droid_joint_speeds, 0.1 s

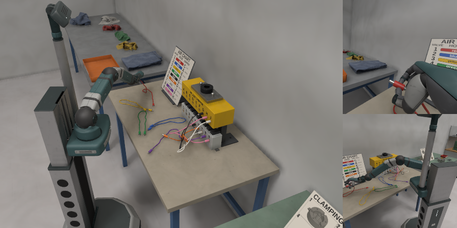R joints -75 68 59 -17 38, 249 823 954, -21 65 -73, 68 63 37, 2, tips 17 33 106, 18 56 109, 7 45 63. Torso joints 669. Base. Camera 516 -1315 2060, 0 83 -56, 100 0 -1

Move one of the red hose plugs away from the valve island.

[-0.12, 0.12, -0.05, 0.41, -0.36, 1.00, 0.001, 0.009, -0.013, 0.003, -0.009, -0.010, 0.000, 0.000, 0.000, 0.000, 0.000, 0.000, 0.00]
